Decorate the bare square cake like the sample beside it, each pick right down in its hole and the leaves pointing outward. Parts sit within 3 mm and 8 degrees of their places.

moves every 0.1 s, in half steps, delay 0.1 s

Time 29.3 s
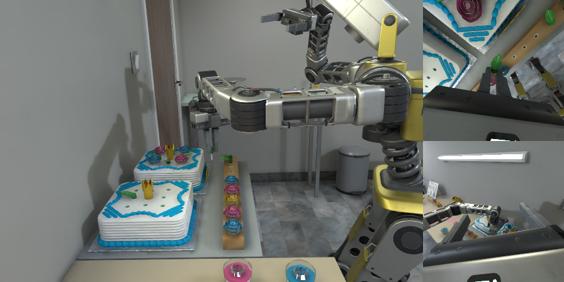C518 R547496528416509447447473580110e607544605 L493590497502600497593500536012e517543431

L465498454500570500500
L465500454502570501500
L464500454502572499500
L464500454501572498500
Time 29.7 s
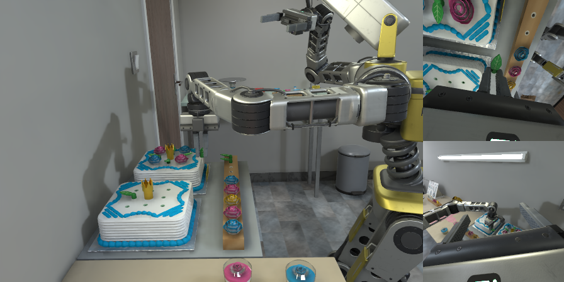C518 R547496528416509447447473580110e607544605 L485589486499600497598500482012e517542424

L464500454500570500500
L462500451502570501500
L460502451502572499500
L459502448501572498500
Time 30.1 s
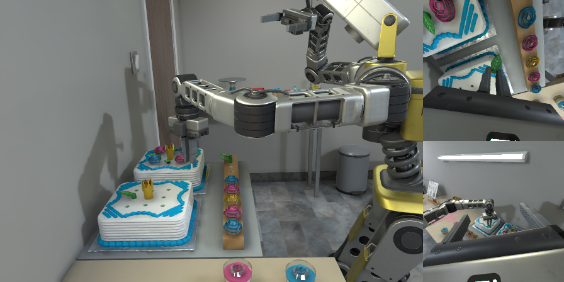C518 R547496528416509447447473580110e607544605 L477589476499600498576500435012e518542418

L458504446500570500500
L454504443500570500500
L454506438501568498500
L455510441501560498500
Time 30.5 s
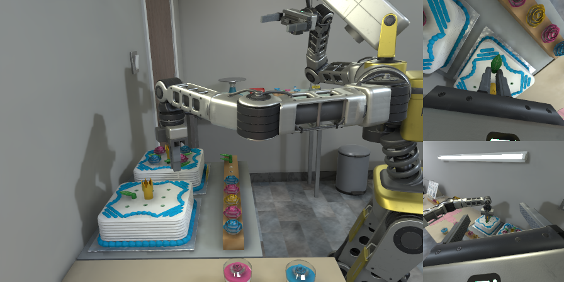C518 R547496528416509447447473580110e607544605 L467590464499600500532500405012e519542414

L461516449500548500500
L476522470498528501500
L491524489498512501500
L499518498
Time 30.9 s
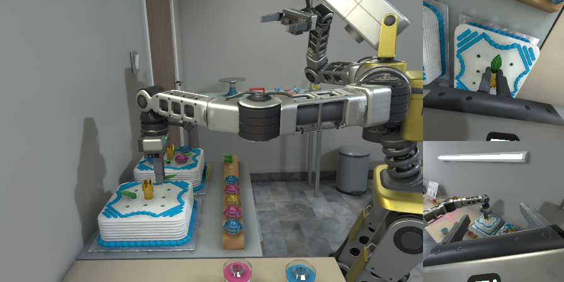C518 R547496528416509447447473580110e607544605 L459593453500600500497500400012e519542414

L500510500
hold
hold
hold
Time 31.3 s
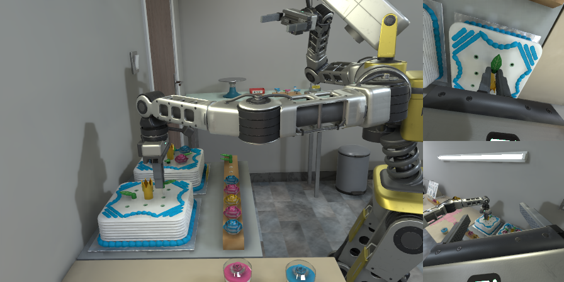C518 R547496528416509447447473580110e607544605 L459596453499600499496499400012e519543414

hold
L500502500
L500506500
L500508500
L500510500
L500512500
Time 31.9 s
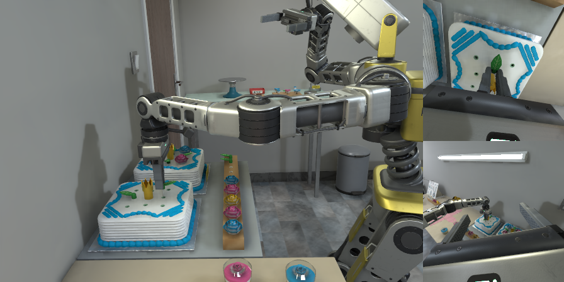C518 R547496528416509447447473580110e607544605 L459597453500600499496499400012e519544414

L500512500
L500510500
L500510500
L500512500
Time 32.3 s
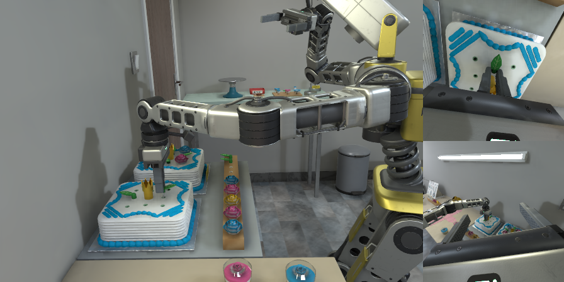C518 R547496528416509447447473580110e607544605 L459599453500600499496499400012e519545414

L500512500
L500512500
L500510500
L500508500
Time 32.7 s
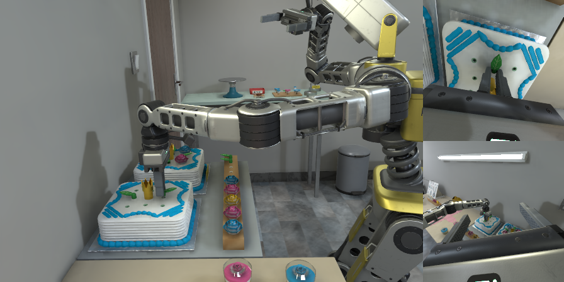C518 R547496528416509447447473580110e607544605 L459602453500600499496499400012e519546414

hold
hold
hold
L500500500500502500515
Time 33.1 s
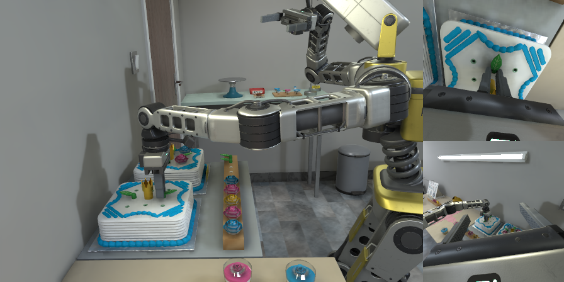C518 R547496528416509447447473580110e607544605 L459603453500600499496499400012e519547414

hold
hold
hold
L500492500
L500478500
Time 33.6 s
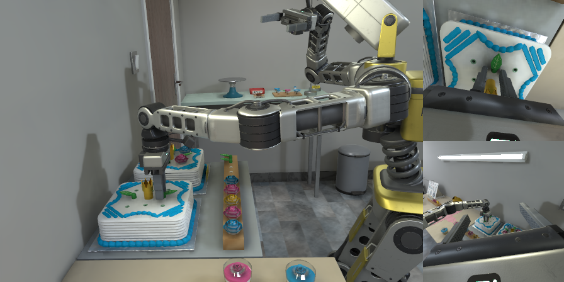C518 R547496528416509447447473580110e607544605 L459603453500600499495499400027e519547414

L507466510501492498500
L518462532501480496500
L529468558500462492500
L538480578501444488500
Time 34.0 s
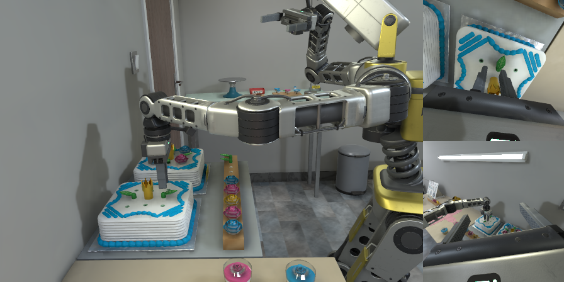C518 R547496528416509447447473580110e607544605 L462596458502600500506500400027e519544415

L544490586504434487500
L542496583506432485500
L540498576508432486500
L537498571508432488500
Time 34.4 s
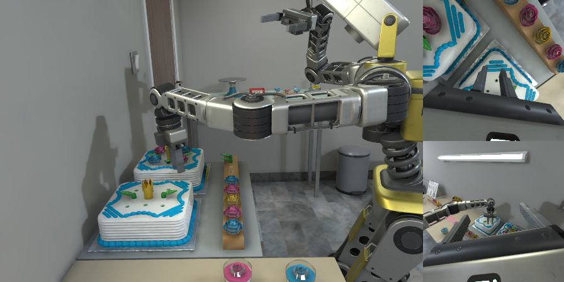C518 R547496528416509447447473580110e607544605 L472593478512599508557500418027e517545424

L534498568509430490500
L533498566513430491500
L533500564514432494500
L531500563514432494500
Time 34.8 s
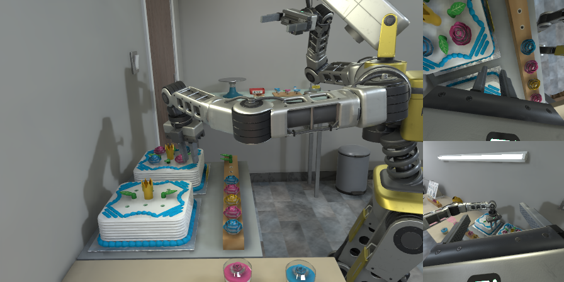C518 R547496528416509447447473580110e607544605 L479593491511597521588500452027e517547424

L531500563514430496500e501502490
L530498561513430498500e503504490
L532498562515430498500e501506498
L531502563516430501500
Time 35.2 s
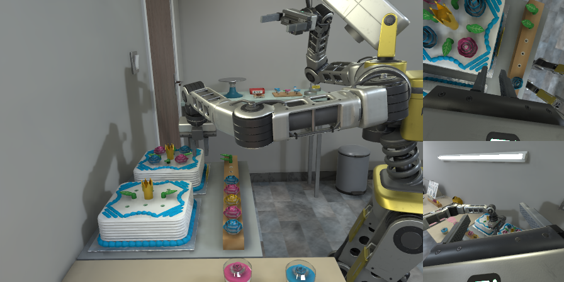C518 R547496528416509447447473580110e607544605 L486593505499594534600500502027e518548422

L531504563515430505500
L533500564515432506500
L533502564513432506500
L532504568512430508500
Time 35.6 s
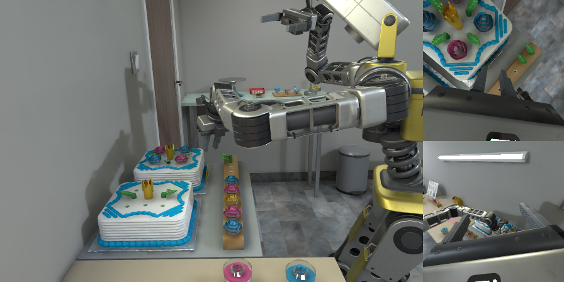C518 R547496528416509447447473580110e607544605 L493593519477590538586500552027e517549426

L535506571512430510500
L537508573509430511500
L538512576507430510500
L541518581507430512500
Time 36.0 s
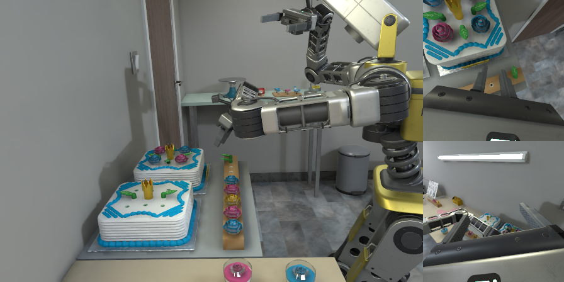C518 R547496528416509447447473580110e606544605 L501595535453584526548500588027e518551445

L538526576504438514500
L534536562503452511500
L524538540502468507500
L509536517501486502500
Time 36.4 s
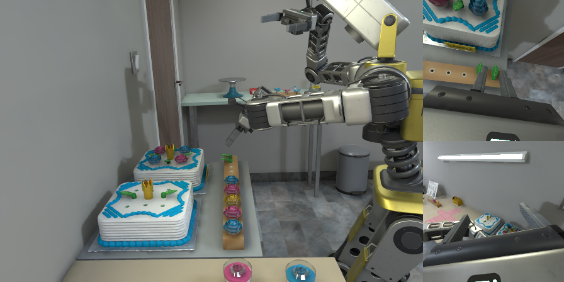C518 R547496528416509447447473580110e606544605 L509601550439579505508500600027e530554474

L501526504
L500516500
hold
L500502500500500500500
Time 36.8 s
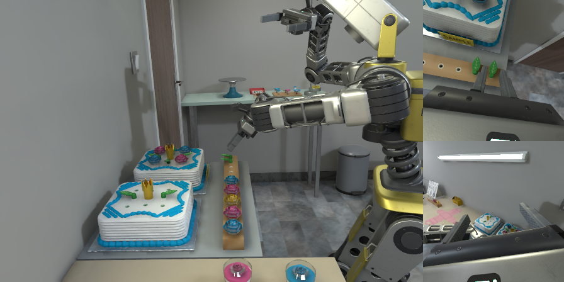C518 R547496528416509447447473580110e607544605 L509606551439579503505500600027e534557478

hold
hold
hold
L492508500
L485516500
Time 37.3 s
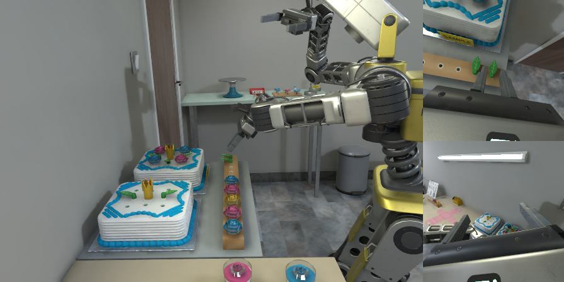C518 R547496528416509447447473580110e607544605 L509607551439579503505500600027e534557478

L481520501500498500500
L483520501
L487518500
L489514501
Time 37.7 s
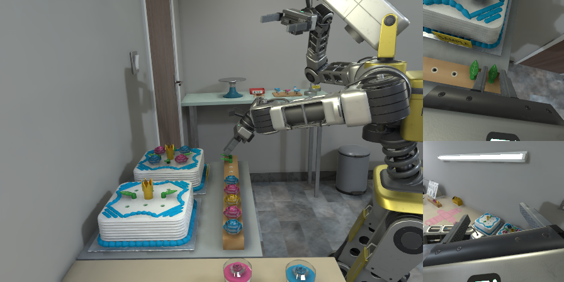C518 R547496528416509447447473580110e607544605 L506611551439579503504500600027e535559478

L494508500
hold
hold
hold
L500500500500500500497
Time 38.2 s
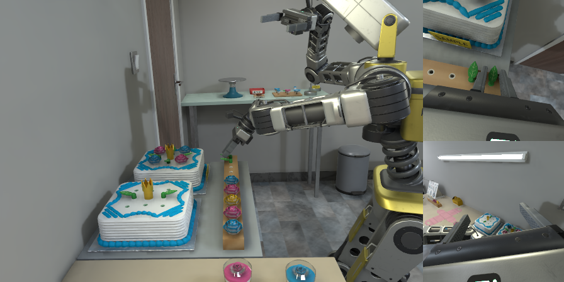C518 R547496528416509447447473580110e607544605 L504612551439579503504500600027e535560478

hold
L500500500500500500497
hold
L500500500500500500497
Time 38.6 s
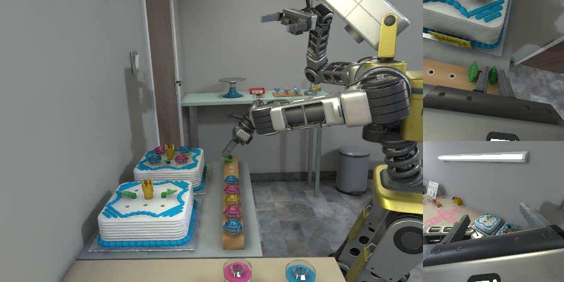C518 R547496528416509447447473580110e607544605 L504612551439579503504500600021e535560478

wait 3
L500492500
L500480500
L500468500
L500456500500502500500
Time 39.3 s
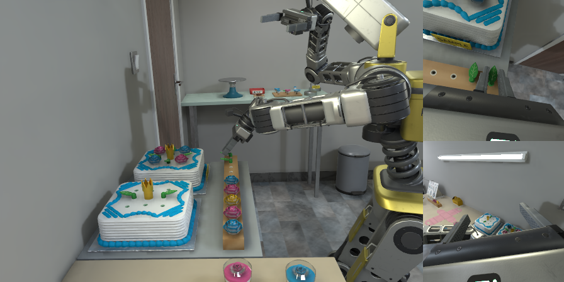C518 R547496528416509447447473580110e607544605 L504609551438579503504500600020e535559478

L493442490500510500500
L481426472500520500500
L467426449500532500500
L454442430499540502500
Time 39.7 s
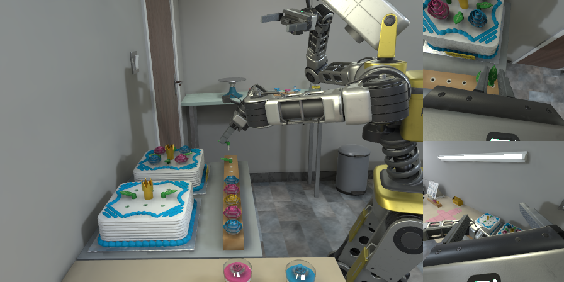C518 R547496528416509447447473580110e607544605 L502595547439579510515499599020e529553472

L445462417499546502500
L442474412500548500500
L441482410500552500500
L441488410501554502500
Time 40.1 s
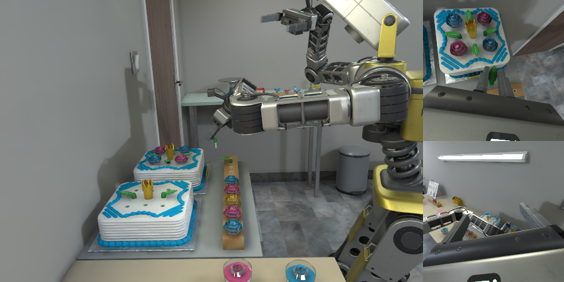C518 R547496528416509447446473580110e607544605 L488587526447578534553500585020e517548436

L441496410501554502500
L441498410500556500500
L441500412500556500500
L444500415501554502500
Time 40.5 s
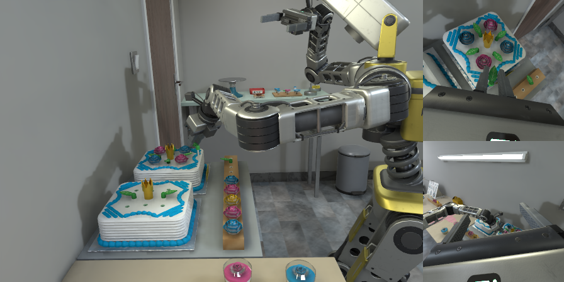C518 R547496528416509447447473580110e607544605 L477586509462577551580499560020e519548415

L448502416501550502500
L446502415502550501500
L444504415502550501500
L446506415502546501500
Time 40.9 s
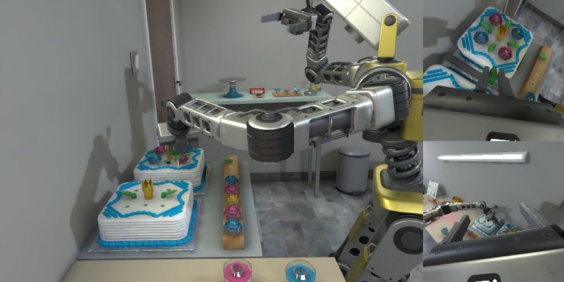C518 R547496528416509447447473580110e607544605 L464586490483576563596499526020e523549404

L447508418502540501500
L451512425499532502500
L462516439499524502500
L477522464
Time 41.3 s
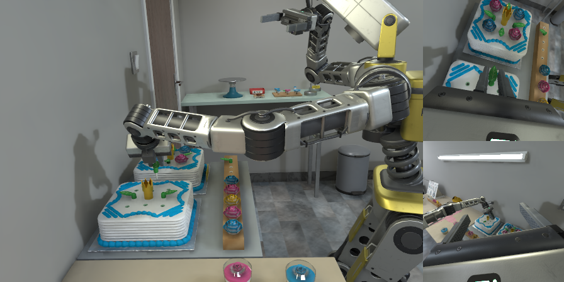C518 R547496528416509447447473580110e607544605 L453588473501575566600500499020e521550410

L491524487500504500500
L497520495
L498510499
hold
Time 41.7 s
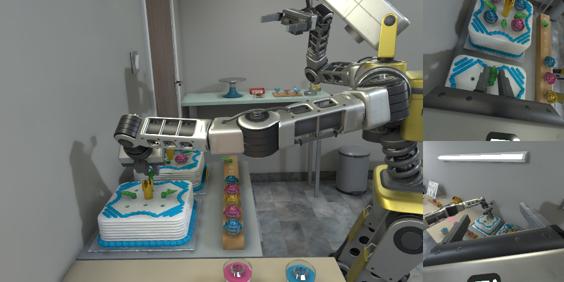C518 R547496528416509447447473580110e607544605 L451592470504575566600499495020e519551416

hold
hold
L501502498499502502500
L501502498499504502500
L499506498
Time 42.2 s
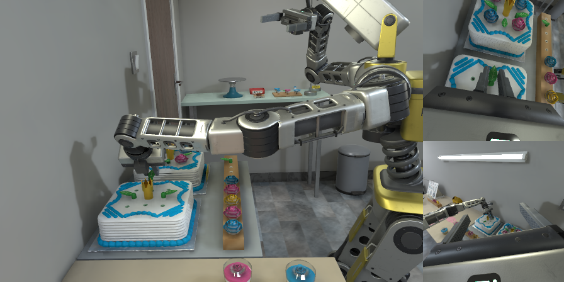C518 R547496528416509447447473580110e607544605 L451593470503575566600500495020e519551416

L500508500500502500500
L500512500
L500512500
L499512502
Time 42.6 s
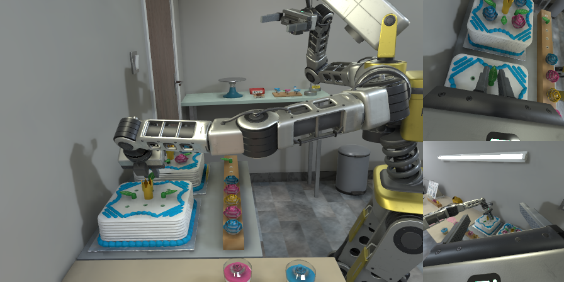C518 R547496528416509447447473580110e607544605 L451595469504575566600500493020e519552418

L500512500
L500512500
L500512500
L500512500
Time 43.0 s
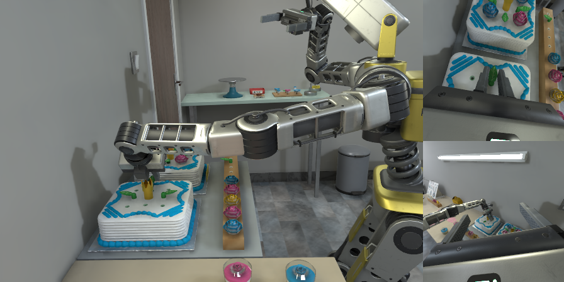C518 R547496528416509447447473580110e607544605 L451597469504575566600500493020e519553418

L500510500
L500510500
L500510500
hold
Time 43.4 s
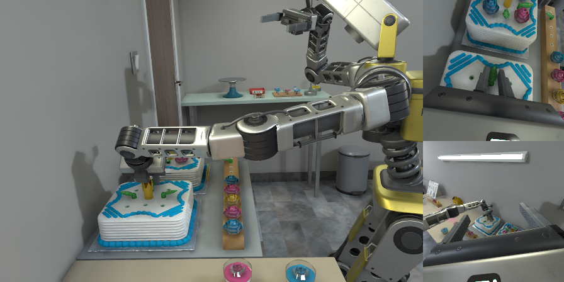C518 R547496528416509447447473580110e607544605 L451600469504575566600500493020e519554419

hold
L500502500500500500507
hold
L500498500
